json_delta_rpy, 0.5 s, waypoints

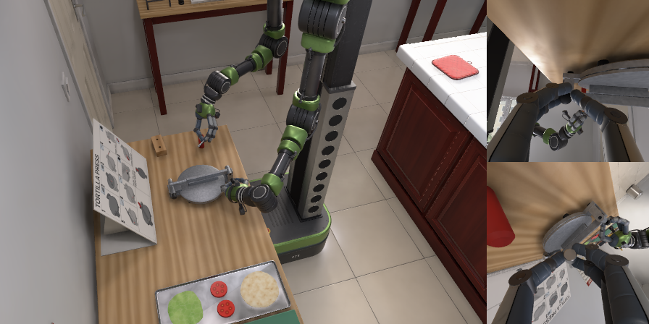R 440 78 989, 23 80 -55, -71 52 48, 7, tips 0 -11 145, 12 15 147, -12 12 146. L 383 302 942, -7 -82 -57, 100 -9 0, 4, tips 0 12 145, 12 -3 144, -12 -16 146. Base. Camera 640 1238 2133, -20 -64 -74, -96 28 2

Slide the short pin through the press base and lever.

{"right": {"position": {"x": -37.8, "y": 28.8, "z": -3.8}, "rotation": {"roll": -21.3, "pitch": -19.1, "yaw": 26.5}, "grip": 0.00, "thumb": {"thumb_x": 0.0, "thumb_y": 14.9, "thumb_z": -6.9}, "index": {"index_x": 0.0, "index_y": -14.8, "index_z": -6.0}, "middle": {"middle_x": 0.0, "middle_y": -11.9, "middle_z": -4.9}}, "left": {"position": {"x": 0.0, "y": -0.1, "z": 0.1}, "grip": 0.00, "thumb": {"thumb_x": 0.0, "thumb_y": -5.0, "thumb_z": -1.9}, "index": {"index_x": 0.0, "index_y": 0.0, "index_z": 0.5}, "middle": {"middle_x": 0.0, "middle_y": 9.1, "middle_z": -3.5}}, "base": {"forward": -0.1, "left": 0.1, "turn_left": 0.0}}
